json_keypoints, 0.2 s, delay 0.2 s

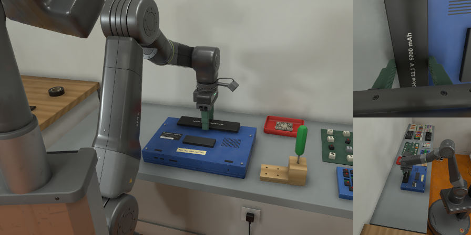R 513 -265 880, 0 0 -100, -94 33 0, 55. Base. Camera -486 -192 1438, 88 3 -47, 0 -100 -5
{"arm": {"points": [512.8, -265.0, 1000.3, 548.3, -277.6, 880.3, 477.5, -252.9, 880.3]}, "base": [0.0, 0.0, 0.000]}

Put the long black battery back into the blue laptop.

{"arm": {"points": [511.7, -265.0, 987.0, 542.7, -275.7, 867.1, 481.3, -254.3, 866.9]}, "base": [0.0, -0.1, 0.000]}
